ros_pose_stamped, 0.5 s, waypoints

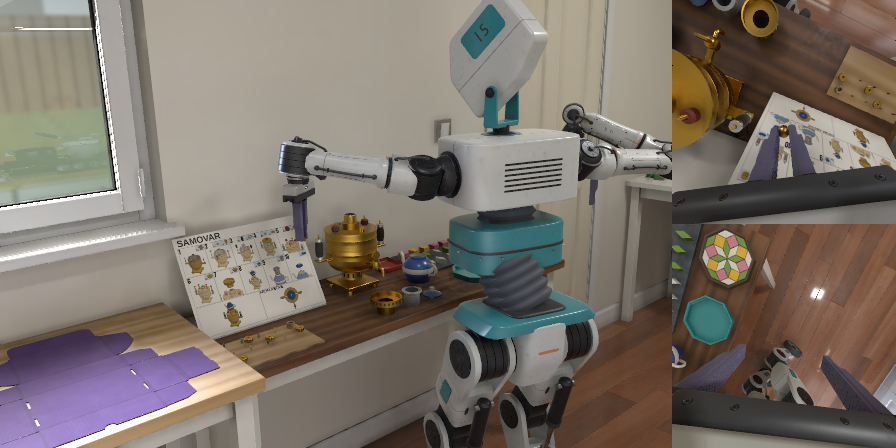R 220 -359 298, 0 0 -100, -85 -53 0, 128. L 462 432 226, 0 0 -100, -73 68 1, 17. Base. Camera -1276 957 730, 91 -33 -25, -35 -93 -4
right_pose: {position: {x: 0.2204, y: -0.3595, z: 0.2984}, orientation: {x: -0.874, y: 0.485, z: 0.000, w: 0.001}}
right_gripper: {position: 0.1280}
left_pose: {position: {x: 0.4620, y: 0.4319, z: 0.2258}, orientation: {x: 0.398, y: -0.917, z: -0.002, w: 0.002}}
left_gripper: {position: 0.0166}
base: {forward: 0.0000, left: 0.0000, turn_left: 0.000}

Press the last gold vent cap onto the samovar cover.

right_pose: {position: {x: 0.2203, y: -0.3595, z: 0.2985}, orientation: {x: -0.874, y: 0.485, z: 0.000, w: 0.002}}
left_pose: {position: {x: 0.5844, y: 0.2889, z: 0.2649}, orientation: {x: 0.278, y: -0.961, z: 0.001, w: 0.000}}
left_gripper: {position: 0.0000}
